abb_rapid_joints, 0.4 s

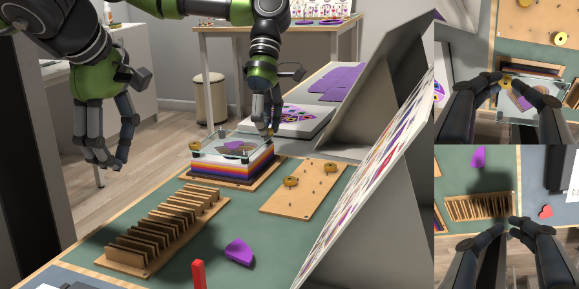R joints 5 -9 106 40 -98 91, 407 -176 172, 0 0 -100, -1 -100 0, 7, tips 0 -13 145, 12 11 146, -12 11 146. L joints 11 0 81 38 -88 78, 453 227 79, 0 3 -100, 5 -100 -3, 14, tips 0 16 144, 12 -15 145, -12 -15 146. Torso joints 827. Base. Camera 850 -637 414, -48 80 -36, 87 49 -8
T_ROB_R: MoveAbsJ [4.7,-8.8,105.6,40.4,-97.7,90.9], vmax, fine, tool0;
T_ROB_R: g_MoveTo 6.6;
T_ROB_R: Set_thumb [0.0,-12.5,145.4];
T_ROB_R: Set_index [11.5,11.1,146.2];
T_ROB_R: Set_middle [-11.5,11.2,146.3];
T_ROB_L: MoveAbsJ [10.9,0.4,80.8,38.1,-87.6,78.2], vmax, fine, tool0;
T_ROB_L: g_MoveTo 14.3;
T_ROB_L: Set_thumb [0.0,16.3,144.3];
T_ROB_L: Set_index [11.5,-15.1,145.4];
T_ROB_L: Set_middle [-11.5,-15.2,145.9];
Set_torso [827.0];
Set_base [0.0,0.0,0.0];

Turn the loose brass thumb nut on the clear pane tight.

T_ROB_R: MoveAbsJ [4.7,-8.9,105.7,40.4,-97.7,90.9], vmax, fine, tool0;
T_ROB_R: g_MoveTo 6.7;
T_ROB_R: Set_thumb [0.0,-12.3,145.1];
T_ROB_R: Set_index [11.5,10.3,146.2];
T_ROB_R: Set_middle [-11.5,10.5,146.3];
T_ROB_L: MoveAbsJ [5.6,7.7,72.6,17.1,-113.1,27.6], vmax, fine, tool0;
T_ROB_L: g_MoveTo 0.4;
T_ROB_L: Set_thumb [0.0,3.1,138.9];
T_ROB_L: Set_index [11.5,-6.1,142.4];
T_ROB_L: Set_middle [-11.5,-5.9,142.4];
Set_base [0.1,0.0,0.0];
